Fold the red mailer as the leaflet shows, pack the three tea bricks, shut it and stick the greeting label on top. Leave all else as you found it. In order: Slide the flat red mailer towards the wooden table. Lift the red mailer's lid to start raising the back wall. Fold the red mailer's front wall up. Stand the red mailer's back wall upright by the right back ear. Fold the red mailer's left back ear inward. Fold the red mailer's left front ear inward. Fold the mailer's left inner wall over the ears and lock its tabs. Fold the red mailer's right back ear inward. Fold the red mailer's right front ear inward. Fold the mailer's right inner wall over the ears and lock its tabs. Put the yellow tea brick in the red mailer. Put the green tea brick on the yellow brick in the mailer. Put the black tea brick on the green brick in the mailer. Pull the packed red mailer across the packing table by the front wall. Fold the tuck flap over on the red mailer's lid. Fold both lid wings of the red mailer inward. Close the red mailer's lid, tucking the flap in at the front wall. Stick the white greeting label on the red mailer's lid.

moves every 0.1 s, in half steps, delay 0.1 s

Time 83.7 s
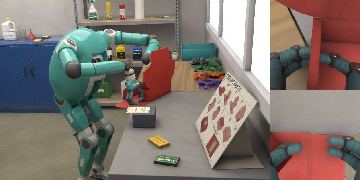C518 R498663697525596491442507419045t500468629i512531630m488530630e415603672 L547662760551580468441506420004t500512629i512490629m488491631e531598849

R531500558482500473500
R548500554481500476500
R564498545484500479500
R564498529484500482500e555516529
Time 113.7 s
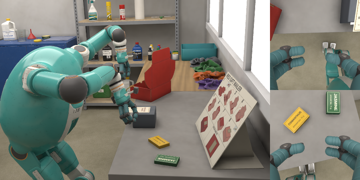C518 R494636566540590483472494404036t500473629i512526630m488526630e446579506 L483619678510600499480501402037t500528629i512474630m488474631e461567753

B509470508
B508470508
B508472507
B508473507
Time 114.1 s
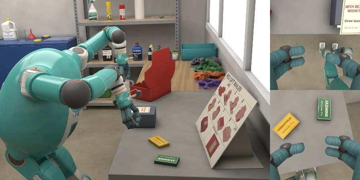C518 R496636555540590484474494404036t500473629i512526630m488526630e450579493 L483619666510600499482500402037t500528629i512474630m488474631e459567741

B507474506
B507476506
B507477506
B506478506
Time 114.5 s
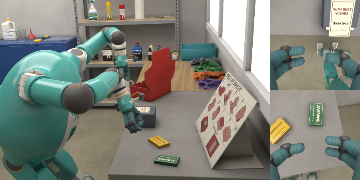C518 R499636545541590485476494403036t500473629i512526630m488526630e454579483 L483619657510599499484501401037t500528629i512474630m488474631e458567730

B505480505
B505482505
B505483504
B505484504
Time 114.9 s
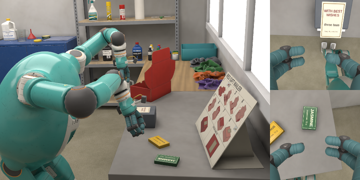C518 R501636538541590485478494403036t500473629i512526630m488526630e457579475 L483619649510599499486501401037t500528629i512474630m488474631e457567722

B504486504
B503488503
B503489502
B503491502
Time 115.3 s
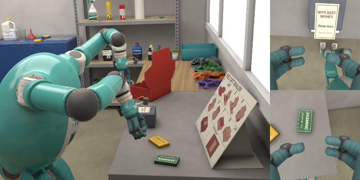C518 R502636533541590486479494402036t500473629i512526631m488526630e459579469 L483619644510600499487501401037t500528629i512474630m488474631e456567716

B502492502
B502494502
B501496501
hold
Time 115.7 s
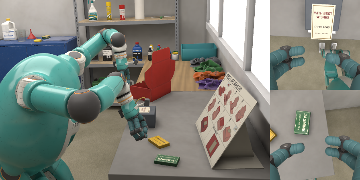C518 R503636530541590486479494402036t500473629i512526631m488526630e461579465 L484619641510600499488501401037t500528629i512474630m488474631e456567713

hold
hold
hold
hold
R483492454504498513500
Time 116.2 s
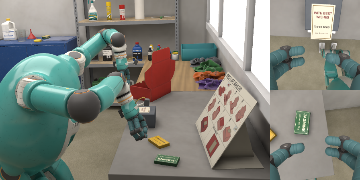C518 R503636530541590486479494402036t500473629i512526630m488526630e461579465 L484619641510600499488501401037t500528629i512474630m488474631e456567713

R464482409507494526500
R456478391510494529500
R456480394510494529500
R458480396510494529500
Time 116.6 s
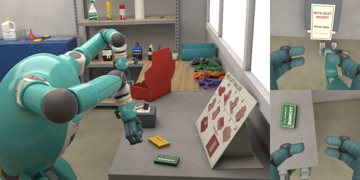C518 R497633514528596491483496402036t500473629i512526630m488526630e443574454 L484619641510599499487500401037t500528629i512474630m488474631e456567713

R461482403508494527500
R477488438506496516500
R491498478503498506500
hold
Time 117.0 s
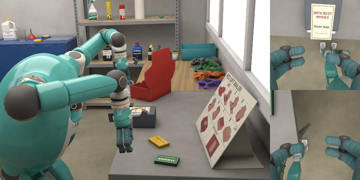C518 R489629496511599499487500401036t500473629i512526630m488526630e424568448 L484619641510599499488500401037t500528629i512474630m488474631e456567713

R501500501
hold
hold
Lt500501502i500498502m500498502
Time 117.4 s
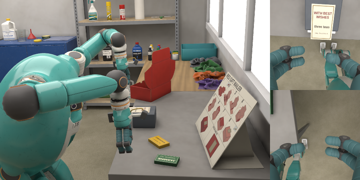C518 R488629495510599499488500401036t500473629i512526631m488526630e424568448 L484619641510600499488501401037t500528629i512474630m488474631e456567713

Lt500510510i500488510m500488510
Lt500529517i500471516m500471516
Lt500537515i500463515m500464514
Lt500534507i500468507m500469507
Lt500522500
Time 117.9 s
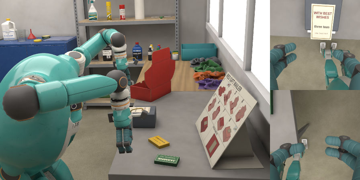C518 R489629495510599499488500401036t500473629i512526631m488526630e424568448 L484619641510600499488501401087t500552646i512448646m488448646e456567713

Lt500512498i500489499m500488499
hold
Lm500496499
Rt500499502i500502502m500502502
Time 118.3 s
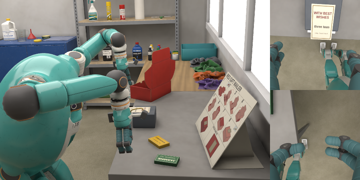C518 R489629495510599499488500401036t500473629i512526630m488526630e424568448 L484619641510600499488501401126t500574646i512427647m488427647e456567713

Rt500490510i500512511m500512511
Rt500476517i500530517m500529517
Rt500463515i500537514m500536514
Rt500465508i500532507m500532507
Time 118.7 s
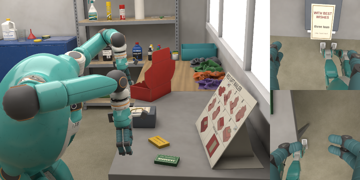C518 R489629495510599499488500401058t500463639i512538641m488538641e424568448 L484619641510600499488501401126t500575645i512426647m488426646e456567713

Rt500476501i500518501m500518501
Rt500487498i500511499m500512499
Rm500506499
hold
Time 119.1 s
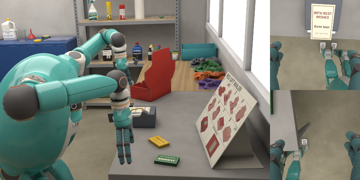C518 R489629495510599499488500401126t500427647i512571648m488570647e424568448 L484619641510600499488501401126t500575645i512426647m488426646e456567713

L513506478501510501500
L539516438503526503500
L556522410503536503500t500491500i500508500m500509500
L559524401503540503500t500488500i500512500m500513500
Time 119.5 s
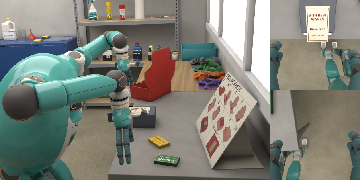C518 R488629495510599499488500401126t500425645i512574647m488574647e424568448 L487620635509600499478501402126t500575645i512426647m488426646e467571708

L558524403503540503500t500488500m500512500
L558524403503540503500t500491499i500510499m500511499e581532401
L559524404503540503500t500493500i500510500m500512500
L559526401501542501500t500494500i500511500m500512500
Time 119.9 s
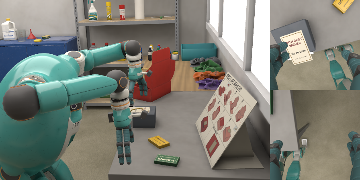C518 R488629495510599499488500401126t500425645i512574647m488574647e424568448 L500626614505600500450502413105t500562646i512439647m488440647e489581687

L559526401500542503500t500494500i500511500m500512500
L559524404500540503500t500493500i500510500m500505500
L559524404500540503500t500493500i500504500m500505500
L559524404500542503500t500492500i500504500
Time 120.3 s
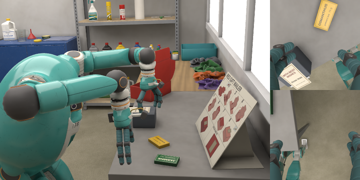C518 R489629495510599499488500401126t500425645i512574647m488574647e424568448 L513631592502600500426502433085t500554646i512452647m488454646e500587664

L547518426499532501500t500501500m500504500
L523510466t500489500i500512499m500512499
Lt500497500i500501500m500501500
L500498503499500499500t500498500i500501500
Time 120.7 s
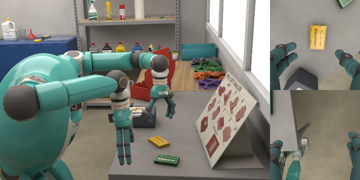C518 R489629495510599499488500401126t500425645i512574647m488574647e424568448 L522635577499600501413500451075t500549646i512457647m488458646e503588648

Lt500501499i500496500m500494500
L497524500m500497500
L493570501t500499500i500498500
L491596502
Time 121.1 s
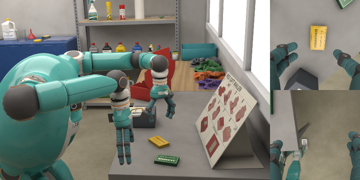C518 R488629495510599499488500401126t500425645i512574647m488574647e424568448 L522637577500600500413500451072t500546645i512457647m488457646e502589648

L493592501
L494578500
L497566500
L500548500
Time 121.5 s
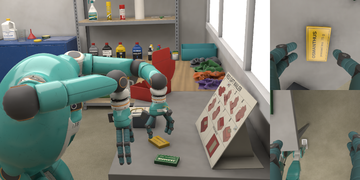C518 R489629495510599499488500401126t500425645i512574647m488574647e424568448 L521656578500600500413500451072t500545646i512456647m488456646e501600649

hold
L499504501
Lt500496500i500504500m500504500
L500500500t500488500i500512500m500512500
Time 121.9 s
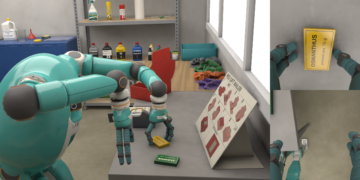C518 R489629495510599499488500401126t500425645i512574647m488574647e424568448 L521662578500600500413500451072t500545646i512456647m488456646e501603649

Lm500512500
Lt500492500i500512500m500512500
Lt500505500i500512500m500512500
Lt500496499i500502500m500502500
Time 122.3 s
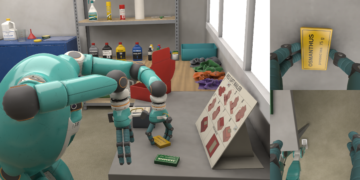C518 R489629495510599499488500401126t500425645i512574647m488574647e424568448 L521662578500600500413500451053t500536646i512466647m488466647e501603649

Lt500487497i500503499m500504499
Lt500477495i500504498m500505498
Li500509497m500509497
Li500513497m500514497
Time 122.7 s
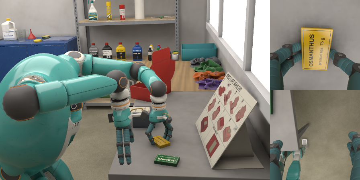C518 R488629495510599499488500401126t500425645i512574647m488574647e424568448 L521662578500600500413500451051t500534645i512467647m488467647e501603649

Li500515497m500516497
Lm500515497
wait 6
L499498501
hold
L499498501
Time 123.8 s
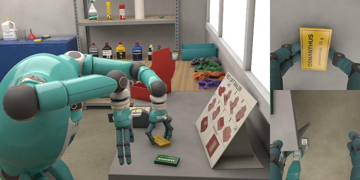C518 R489629495510599499488500401126t500425645i512574647m488574647e424568448 L520662578500600500413500451050t500533645i512466647m488466646e501603650

hold
hold
L500448500
L499396501
L497378511
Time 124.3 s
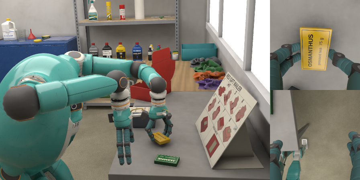C518 R489629495510599499488500401126t500425645i512574647m488574647e424568448 L520654578500600500413500451050t500533645i512466647m488466646e501601650

L488392529500498500500
L477426564500496500500
L462464596500494500500
L457486611501492501500
